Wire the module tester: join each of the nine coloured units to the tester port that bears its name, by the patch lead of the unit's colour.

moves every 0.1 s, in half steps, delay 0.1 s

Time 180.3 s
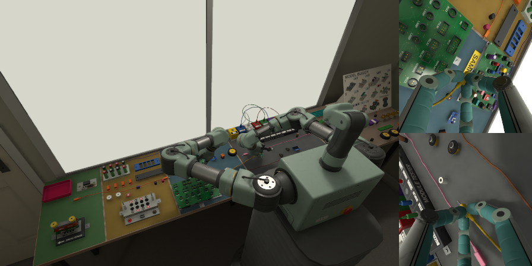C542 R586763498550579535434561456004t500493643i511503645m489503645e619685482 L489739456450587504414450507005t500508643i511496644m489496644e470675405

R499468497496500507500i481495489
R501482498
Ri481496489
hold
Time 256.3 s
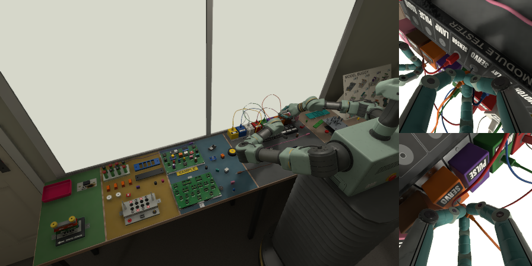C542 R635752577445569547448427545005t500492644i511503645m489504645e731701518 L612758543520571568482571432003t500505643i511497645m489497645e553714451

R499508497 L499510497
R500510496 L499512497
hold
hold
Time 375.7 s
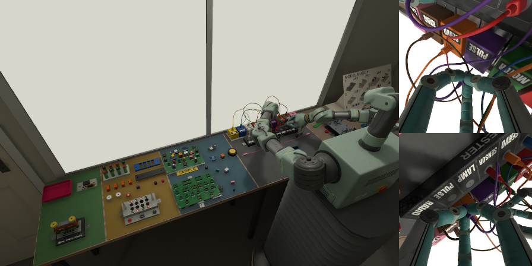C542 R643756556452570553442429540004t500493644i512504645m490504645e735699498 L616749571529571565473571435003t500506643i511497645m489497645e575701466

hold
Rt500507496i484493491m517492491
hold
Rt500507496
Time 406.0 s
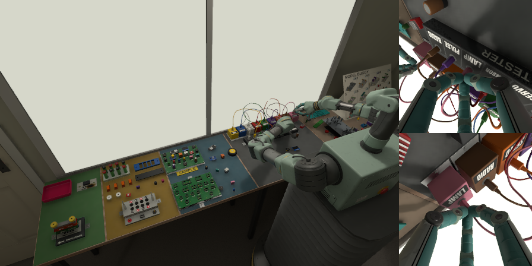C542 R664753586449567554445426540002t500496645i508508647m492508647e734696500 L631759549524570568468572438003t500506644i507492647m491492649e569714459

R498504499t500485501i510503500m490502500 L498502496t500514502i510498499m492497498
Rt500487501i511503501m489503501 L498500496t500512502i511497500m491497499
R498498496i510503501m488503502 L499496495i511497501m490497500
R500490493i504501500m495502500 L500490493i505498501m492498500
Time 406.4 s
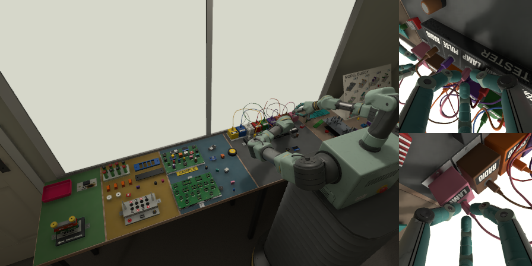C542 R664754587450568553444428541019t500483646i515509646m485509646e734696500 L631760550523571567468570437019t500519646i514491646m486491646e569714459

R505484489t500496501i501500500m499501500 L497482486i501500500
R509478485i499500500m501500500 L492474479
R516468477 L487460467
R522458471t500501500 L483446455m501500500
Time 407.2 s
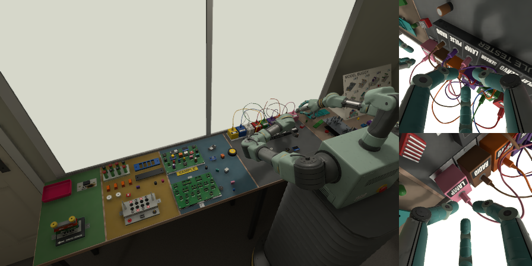C542 R669746581450569553444428541028t500478647i519511647m481511647e744691496 L628748540523571567468570436028t500522647i519489646m480489646e559711457

R528430423494494499500i505503500 L432438419494496499500
R514442415492492498500 L418454422494496499500t500502500
R499460406490490497500m499501500 L407466425492494498500
R486472403490488497500 L405472426492494498500
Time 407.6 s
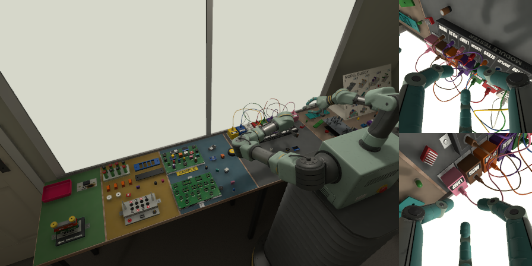C542 R675734570449570550442429541044t500470647i526515647m474515647e754684490 L618737528522572565470569434044t500530647i526485646m474485646e546705452

R480482399490488497500 L402474427491494499500
R475484398489488495500 L404476428491494499500
R477484399489488495500 L404476428493494500500
R476484401489488495500 L406476427494494499500
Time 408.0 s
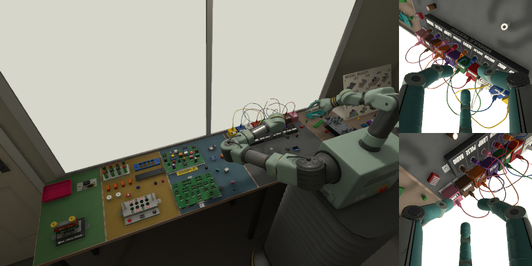C542 R672731554448574543438433541045t500470647i526515647m474515647e759681486 L602733516521575563473566430045t500530647i527485647m473485646e531701442

R479486408490490497500 L409478431494494499500
R480488418492490498500e505486496 L417478436494494499500
R484490437492492498500 L432482450494496499500
R490494454 L452486464
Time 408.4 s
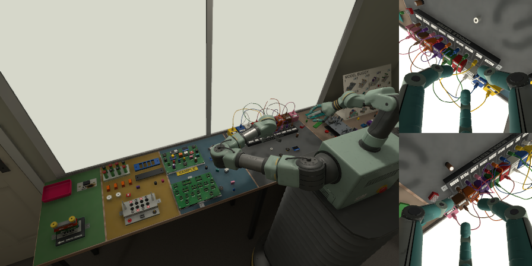C542 R668729539447577536435436541045t500470647i526515647m473515647e761679484 L587729505519577561476564427045t500530647i527485647m473485646e519696429

R495496474 L473492479
R497498486 L488496488
hold
hold
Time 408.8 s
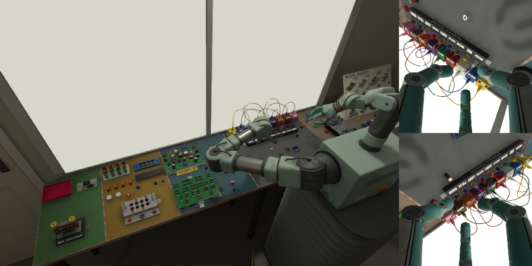C542 R667728533447578533433438541045t500470647i526515647m473515647e762678484 L581728500519578560477563426045t500530647i527485647m473485646e515693422

hold
hold
hold
hold
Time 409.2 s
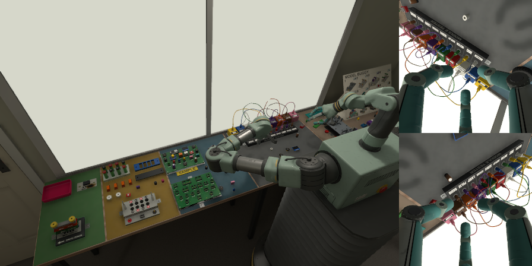C542 R667728533447578532433438541045t500470647i526515647m473515647e762678484 L581728500519578560477563426045t500530647i527485647m473485646e515693422

hold
hold
hold
hold
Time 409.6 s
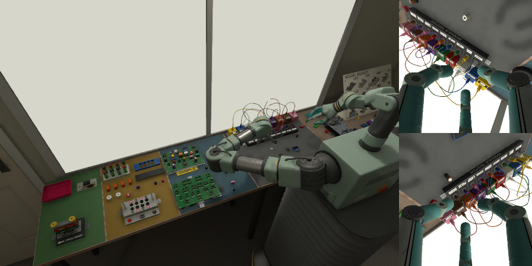C542 R667728533447578532433438541045t500470647i526515647m473515647e762678484 L581728500519578560476563426045t500530647i527485647m473485646e515693422

hold
hold
hold
hold
hold
L499498497
done
